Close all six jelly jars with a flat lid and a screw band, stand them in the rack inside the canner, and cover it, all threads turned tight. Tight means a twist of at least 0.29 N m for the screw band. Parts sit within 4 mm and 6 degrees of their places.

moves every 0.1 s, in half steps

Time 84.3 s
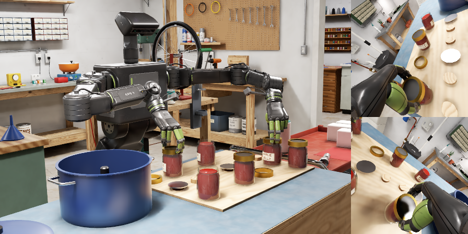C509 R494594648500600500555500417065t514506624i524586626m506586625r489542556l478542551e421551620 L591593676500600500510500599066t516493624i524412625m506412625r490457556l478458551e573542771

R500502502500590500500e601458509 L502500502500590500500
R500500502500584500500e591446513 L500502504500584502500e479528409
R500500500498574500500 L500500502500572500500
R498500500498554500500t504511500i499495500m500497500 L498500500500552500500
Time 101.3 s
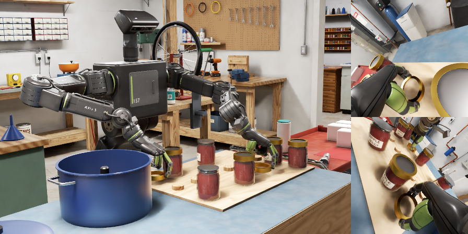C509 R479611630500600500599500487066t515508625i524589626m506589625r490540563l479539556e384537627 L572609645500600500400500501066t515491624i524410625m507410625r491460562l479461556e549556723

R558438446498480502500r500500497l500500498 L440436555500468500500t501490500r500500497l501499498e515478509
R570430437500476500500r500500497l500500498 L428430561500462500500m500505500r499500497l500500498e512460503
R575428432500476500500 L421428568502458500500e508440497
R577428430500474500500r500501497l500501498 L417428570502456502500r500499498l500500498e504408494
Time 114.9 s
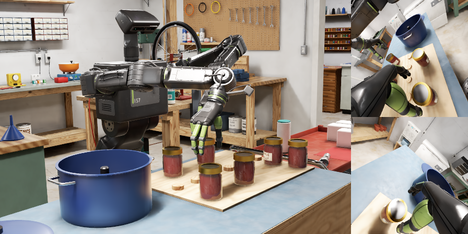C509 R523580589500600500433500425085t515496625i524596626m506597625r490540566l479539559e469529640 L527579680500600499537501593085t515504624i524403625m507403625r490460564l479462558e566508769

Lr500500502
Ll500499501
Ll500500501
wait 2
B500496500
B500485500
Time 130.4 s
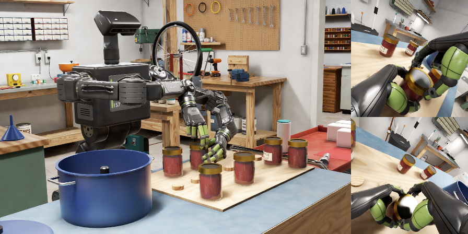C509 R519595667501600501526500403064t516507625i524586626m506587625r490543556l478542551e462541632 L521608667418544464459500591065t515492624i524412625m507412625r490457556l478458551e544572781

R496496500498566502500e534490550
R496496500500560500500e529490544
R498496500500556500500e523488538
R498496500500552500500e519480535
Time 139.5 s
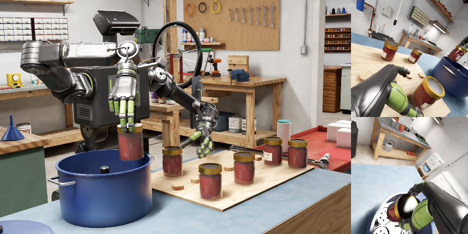C509 R466558570500600500491500400063t516507625i524586626m506587626r490543556l478542551e391509607 L511600660431545442436500577096t515510623i524396625m506396625r490459566l479461560e535587782

R498516500 L488502495
R496536500 L479506488
R496554500 L471508482
R498572500e503526490 L466512478
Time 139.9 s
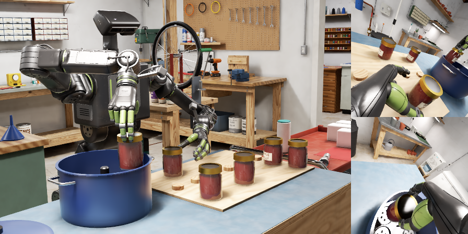C509 R466566569500600500491500400063t516507625i524586626m506587626r490543556l478542551e391513606 L507602657431544442436500577096t515510623i524396625m506396625r490459566l479461560e532592779

R498582500e507528489 L464514477
R498582502e509530489 L466514478498500502500
R498572504e511526491 L470512480
R500556504500500500500e512520493 L475512484
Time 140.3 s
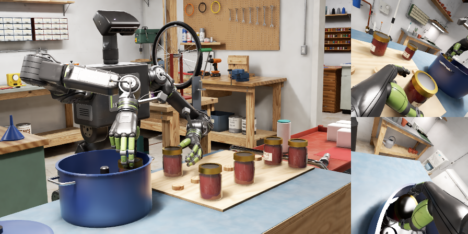C509 R465585569500600500491500400063t515507625i524586626m506587626r490543556l478542551e392519604 L499605651431544442436500577096t515510623i524396625m506396625r490459566l479461560e527599773

R500540504e510516495 L479510490
R500530504e508516495 L485506493
R500520504e504522494 L492502497
R500510504
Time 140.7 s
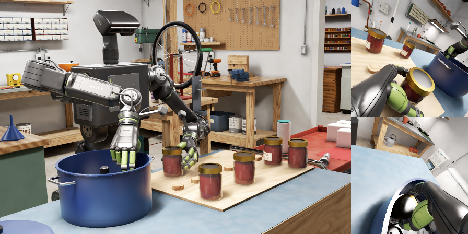C509 R465593569500600500491500400063t515507625i524586626m506587626r490543556l478542551e393523603 L496607648431543442436500577096t515510623i524396625m506396625r490459566l479461560e524602770

R498504502 L500500502
R498500504
hold
Rt500525497m501487498
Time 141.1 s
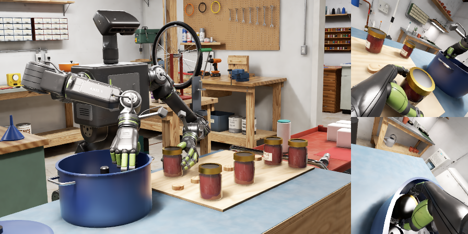C509 R465595569500600500491500400063t515507625i524586626m506587625r490543556l478542551e393524602 L496607648431544442436500577096t515510623i524396625m506396625r490459566l479461560e524602770

R500496502
hold
hold
hold
L502498504
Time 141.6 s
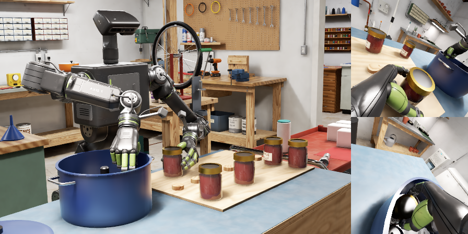C509 R465595569500600500491500400063t514507625i524585626m507587625r490543556l478542551e393524602 L496607648431544442436500577096t515510623i524396625m506396625r490459566l479461560e524602770

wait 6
Rt502526497
hold
R498498502t501514499i499493500m500493499 Lt500485501i500513501m500510500
Rt500501500i500499500m500499500 Lt500484501i500515501m500512500
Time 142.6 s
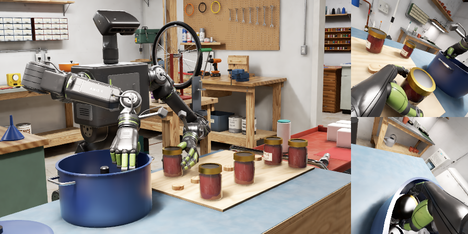C509 R465595569500600500491500400064t515507625i524586626m507587625r490543556l478542551e393524602 L496607648431544442436500577087t515504624i523403626m506401625r490459566l479461560e524602770

R500498504t500498500i500502500m500502500 Lt500485501m500512500
Rt500496500i500504500m500504500 L498498502500498500500t500488500i500510500m500512500
R500496504t500495500i500506500m500506500r500499502l500499501 Lt500498500i500511500m500512500
R498490502i500506500r500498504l500498504 Lt500497500i500499500m500503500
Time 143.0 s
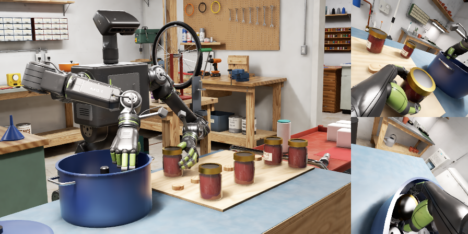C509 R465594569500600500491500400074t515502625i524591626m507592626r490542557l478541551e393524602 L496607648432544442435500576068t515496624i524413626m506413626r490459566l479461560e524602770

R498476502t500498500i500503500r500499503l500499503 L500498502t501483499i500505500m500504499r500500499l500500499
R498458504m499500500r500499506l501499505 Lt502465495i499510499m500509498r500500497l500500497
R503444510500494500500r500499505 L500494502t503454490i499519498m500517496
R509438517500480500500r500500504l500500503 L502490502500502500500t503457491i498520499r500500497
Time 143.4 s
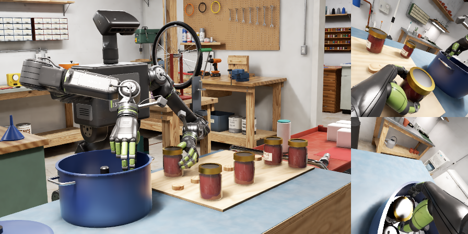C509 R466585570500600500495500400077t514501625i524593626m506593626r490541563l479540557e392522603 L496607648431544442435499576065t514491624i524412625m506411625r490459563l479461557e524602770

R518444533500462500500r500500502l500500502 L504486500500512500500t504457490i498523498m500521496r500500497l501499498
R528456552500442500500r500500502l500500502 L508482497500526500500t505458490l501499498
R530472558500434500500 L516484495498534500500i499523498r500500497l501499498e574428472
R526486550500444500500 L522488494498534500500t506458490r500500497l500500498e552444470
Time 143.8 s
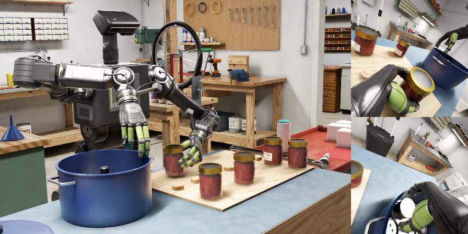C509 R472577580500600500537500407077t514501625i524593626m506593626r490541565l478540559e386521604 L498605648421544457452499588065t513491624i523412625m506411625r490459560l479460555e535592766

R521496541500454500500 L520490495500532500500e522474468
R519498537500458500500l501499501 L516488495500534500500r500499497l500500498e499502464
R517500537500460498500 L512490495498534500500e491514457
R519500543500454498500 L514494493498540500500
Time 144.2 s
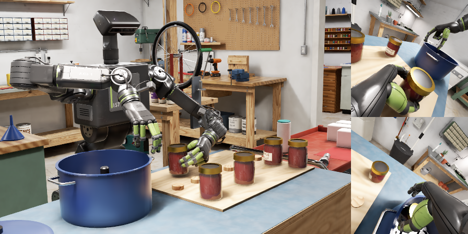C509 R476578588500600500565500424077t514501625i524593626m506593626r490541566l479539560e383522604 L502605647413544479476499597065t513491624i524412625m506411625r490459557l479460552e537590758

R526500550500442500500e496502500 L521496490500552500500t507457490m499521496r500499498l500499499
R530502556500434500500e506500500 L525498488498562500500
R535504562500428500500 L523500488498562500500
R535506570502420500500 L519502489498556500500
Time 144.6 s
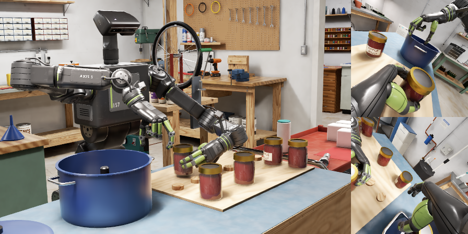C509 R483579601500600500594500467077t514501625i524593626m506593626r490541566l479539560e383522604 L507605645412544518521500598065t515492625i523412625m506412625r490458556l478459551e535587736

R538506573500414500500 L514506493500546500500
R542508579500408500500 L508508499500532500500e480458419
R544508585500402500500 L506506502500516498500
R547508589500398500500 L504504504500506498500
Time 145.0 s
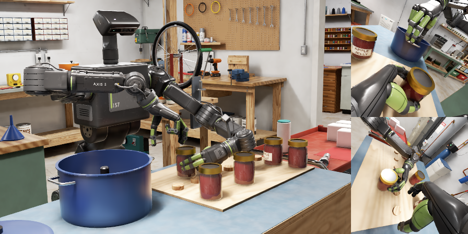C509 R492581618500600500593500538077t514501625i524593626m506593626r490541566l479539560e394526602 L509607645418544536540500592065t515492625i523412625m506412625r490458556l478459551e532579718

R549510589500396500500e604532496 L502502506
R549512589500394500500e619530507 L500500504
R547510589500396500500e632530520
R542508579500408500500e623528531
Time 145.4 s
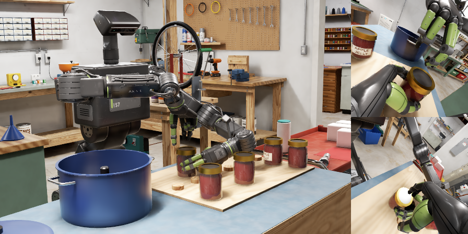C509 R503583637499600500539500592077t514501625i524593626m506593626r490541566l479539560e419533604 L509607645418544536540500591065t516492625i523412625m506412625r490458556l478459551e531578718

R535506568500422498500e609518538
R524504548500444498500e581512534
R512504531500462500500e552510526
R505500514500482500500e529500516
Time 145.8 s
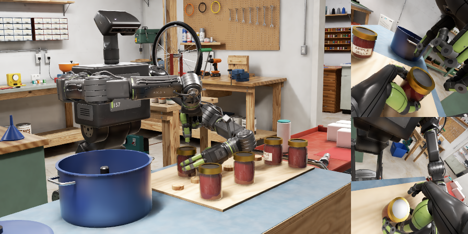C509 R508585647500600501501499600077t514501625i524593626m506593626r490541566l479539560e437536611 L509608645418544536540500592065t516492625i524412625m506412625r490458556l478459551e531578718

R500500504e513498507
Re502500502
hold
Lt503457489r499499500l500499499
hold
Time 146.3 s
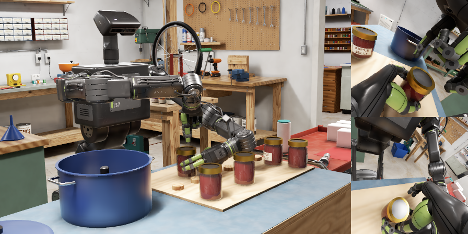C509 R508585647500600500501500600077t515501625i524593626m506593626r490541566l479539560e438535611 L509608645418544536540500592065t516492625i524412625m506412625r490458556l478458551e531578718

hold
R496498498
hold
hold
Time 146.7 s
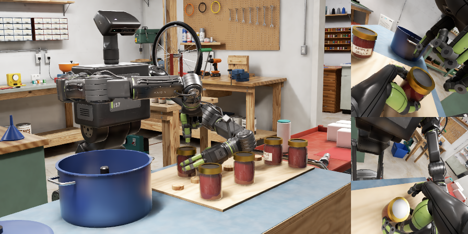C509 R508585646500600500501500600077t514501625i524593626m506593626r490541566l479539560e438535611 L509608645418544536540500592065t516492625i524412625m506412625r490457556l478458551e531578718

hold
R496506502t500495500i500505500m500505500
R494514502
R492524501m500504500
R492530501
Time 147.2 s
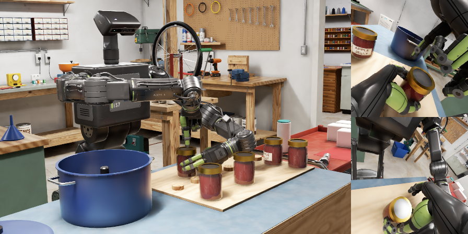C509 R507588646500600500501500600086t514496625i524598626m506597626r490541566l479539560e437537611 L509608645418544536540500592065t516492625i524412625m506412625r490457556l478458551e531578718

R492530501
R494526500 Lt502457489m500520496
R496518500
R498508500
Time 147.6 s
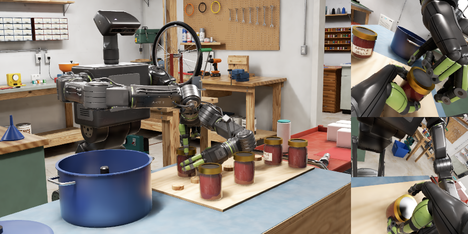C509 R506594646500600500501500600086t514496625i524598626m506597626r490541566l479539560e437540610 L509608645418544536540500592065t516491625i524412625m506412625r490457556l478458551e531578718

hold
hold
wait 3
R498496504
hold
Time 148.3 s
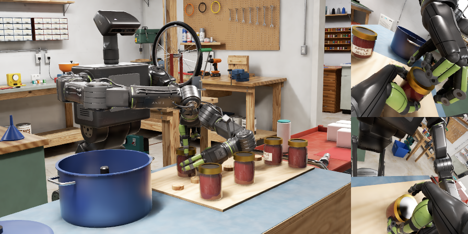C509 R506594646500600500501500600086t514496625i524598626m506597626r490541566l479539560e437541610 L509608645418544536540500592065t516491625i524412625m506412625r490457556l478458551e531578718

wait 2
Rt501511500i500489500m500489500
hold
Rt500510500i500489500m500489500
Rt500497500i500490500m500490500
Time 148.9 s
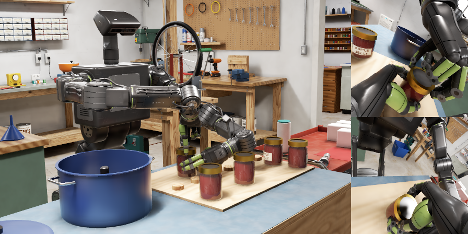C509 R506594646500600500501500600068t515504625i524587626m506587626r490541566l479539560e437541610 L509607645418544536540500592065t516491624i524412625m506412625r490457556l478458551e531578718

Rt500504500i499500500m500499499l500500499
Rt501514500i499498500m500496499r500500497l500500498
Rt501526498i499495500m500494498l501500497
Rt501523499i499492500m500491499r500500497
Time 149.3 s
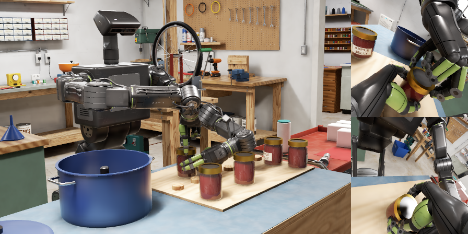C509 R506594646500600500501500600065t516506625i524586626m506586625r490540564l479539558e437541610 L509608645418544536540500592065t516491624i524412625m506412625r490457556l478458551e531578718

Rt501524498i499488499m500487498r500500497l501501497
Rr500500497
R498498504500506498500l500500498 L498498504500498500500t501458490
R498498504500518498500r500500497l500500498 L498498504500494500500
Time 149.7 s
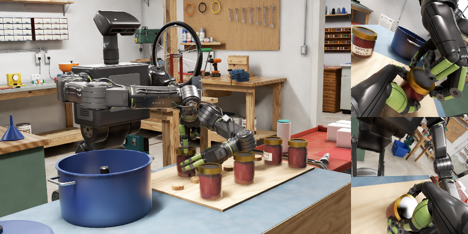C509 R506594646500600500503500600064t516506625i524585625m506586625r490540560l479540555e436541610 L509607645418544536540500592065t516491625i524412625m506412625r490457556l478458551e531579718

R498498504500540500500 L498498506500488500500
R500498504500562500500r500501497l500501498 L498498506500482500500
R500498504500580500500e444472478 L498498506500476500500
R498498504500588500500 L499500508500474500500
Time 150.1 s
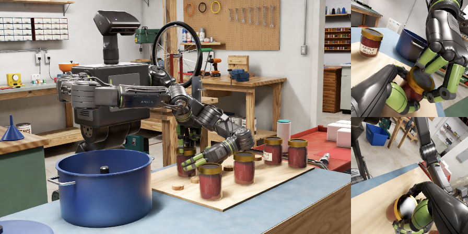C509 R506594646500600500545500589064t515506625i524585625m506585625r491541558l479540553e426537606 L509607645414544525528500596065t515491624i524412625m506412625r490457556l478458551e534582727

R500498504500588498500r499501499l500501499e459438493 L499500508500474500500
R500498504502576498500 L498500506500476500500
R498498502502560498500e493438511 L496498506498480500500
R498498502500554500500r500501499l500501499 L496500504498484500500
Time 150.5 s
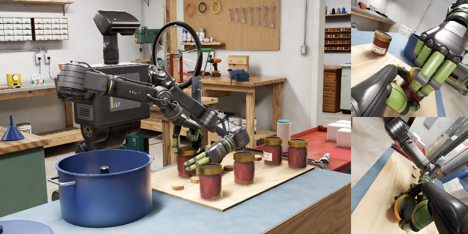C509 R507595647500600500586500551064t514506625i524585625m506585625r490542557l478541552e420524605 L509607646411544510511500599065t515491624i524412625m506412625r490457556l478458551e536586738

R500498502500554500500e507450516 L496500504500484500500
R498498502500556500500e506488506 L496500504500484500500
R498498502500558500500e506528494 L496500504500482500500
R500498502500560500500e511544491 L496500504500482500500t503458490
